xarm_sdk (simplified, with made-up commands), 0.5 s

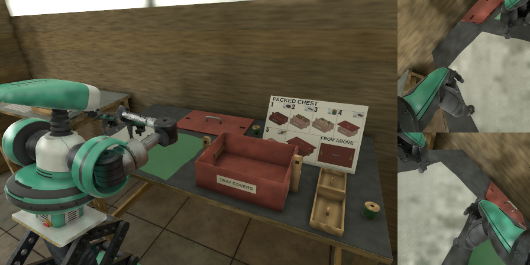R 550 118 850, 0 0 -100, 98 18 0, 44, tips 15 6 124, 15 87 125, 6 44 74, -10 40 66, -21 39 59. L 553 318 847, -1 1 -100, -98 17 1, 44, tips 15 -6 125, 15 -87 126, 6 -44 74, -10 -40 66, -21 -39 60. Base. Camera -332 -797 1499, 77 44 -47, 47 -88 -6
right.set_servo_cartesian([550.3, 118.1, 850.4, -179.9, 0.1, 100.3])
right.set_gripper_position(392)
right.move_thumb(14.8, 6.2, 124.5)
right.move_index(15.0, 87.1, 125.4)
right.move_middle(6.1, 43.8, 74.2)
right.move_ring(-9.9, 39.9, 66.0)
right.move_little(-21.5, 39.1, 59.4)
left.set_servo_cartesian([552.6, 318.3, 846.6, 179.4, 0.3, -100.1])
left.set_gripper_position(391)
left.move_thumb(14.8, -6.2, 124.7)
left.move_index(14.9, -87.1, 125.5)
left.move_middle(6.4, -43.6, 74.3)
left.move_ring(-9.7, -40.1, 66.4)
left.move_little(-21.3, -39.0, 59.5)
base.move(0.0, 0.0, 0.0)

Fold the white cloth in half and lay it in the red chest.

right.set_servo_cartesian([562.9, 119.5, 817.3, -179.1, -0.2, 100.3])
right.set_gripper_position(395)
right.move_thumb(14.5, 5.8, 124.7)
right.move_index(14.7, 87.8, 125.6)
right.move_middle(6.1, 43.8, 74.3)
right.move_ring(-9.9, 40.0, 65.3)
right.move_little(-21.3, 39.1, 59.5)
left.set_servo_cartesian([566.6, 326.9, 810.9, 178.9, 0.2, -100.6])
left.move_thumb(14.5, -5.9, 124.8)
left.move_index(14.6, -86.8, 125.6)
left.move_middle(6.1, -43.7, 73.8)
left.move_ring(-9.8, -39.8, 66.3)
left.move_little(-21.0, -39.4, 59.3)
